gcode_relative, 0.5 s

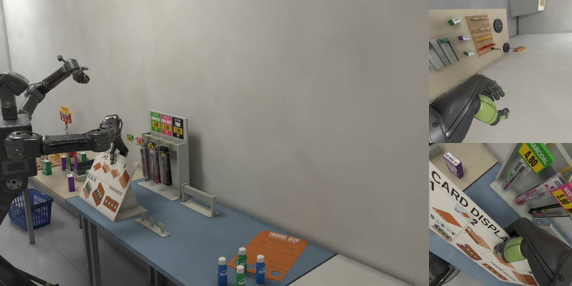R 473 18 219, -45 -17 -88, 83 29 -48, 0, tips 15 38 124, 20 52 124, 4 52 124, -12 50 122, -28 51 109. L 458 533 647, 71 69 15, 30 -48 83, 28, tips 15 -25 124, 21 -68 125, 4 -68 125, -13 -69 121, -27 -70 110. Base. Camera 20 -2043 863, 44 86 -26, 89 -45 -1

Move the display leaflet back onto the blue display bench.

T1 G91 G1 X0.0 Y0.0 Z0.0 A0.0 B0.0 C0.0 S32.7
T1 M100 (thumb) -0.2 -24.3 2.2
T1 M100 (index) 0.3 22.2 2.2
T1 M100 (middle) -0.1 17.0 0.0
T1 M100 (ring) -0.2 20.7 0.8
T1 M100 (little) -0.6 22.2 0.8
T2 G91 G1 X0.0 Y0.0 Z0.0 A0.0 B0.0 C0.0 S28.1
